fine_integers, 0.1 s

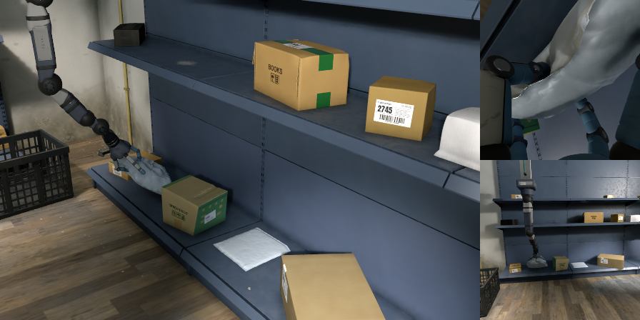R 302 -33 307, 53 2 -85, 85 2 53, 41, tips 0 -26 142, 112 1 132, 0 31 145, -103 1 138. Base. Camera -559 -2058 1217, 54 75 -38, 81 -58 1
30219,-3323,30743,18827,19347,5579,4148,0,-2646,14247,11153,52,13192,6,3102,14483,-10345,119,13831,0,0,0

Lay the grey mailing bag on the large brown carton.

30156,-3341,31496,18805,19323,5591,2380,0,-85,12979,10611,-31,13622,-10,-883,12027,-10034,-3,13986,10,0,0
